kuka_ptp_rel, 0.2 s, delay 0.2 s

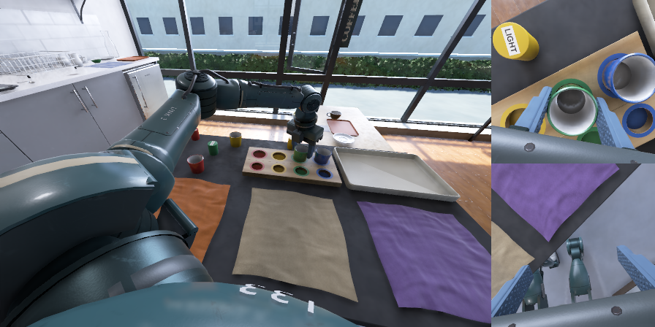R joints 113 49 -85 117 114 -102 72, 358 -178 979, 0 0 -100, 0 -100 0, 110. L joints 101 38 -108 73 94 -70 29, 613 254 831, 24 -2 -97, -11 -99 -1, 55. Torso joints 252. Base. Head 43 39. Camera 92 58 1191, 57 53 -63, 68 -73 0

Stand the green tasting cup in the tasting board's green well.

L: GRIP(52.2)
